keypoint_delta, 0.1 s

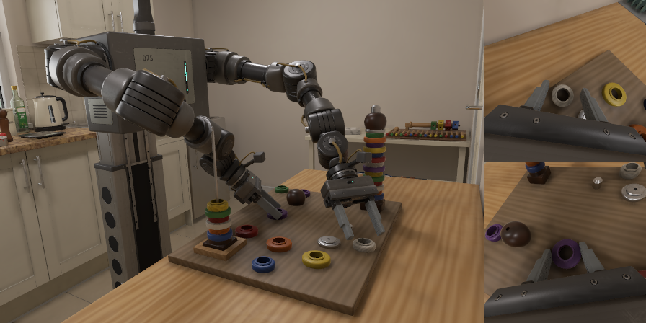R 73 342 899, 71 70 -4, -6 0 -100, 54. L 241 322 695, 15 69 -71, -98 0 -20, 60. Camera 379, -1 22 97, 100 5 0

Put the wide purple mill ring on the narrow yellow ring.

R500475498498501493501501513 L500500500
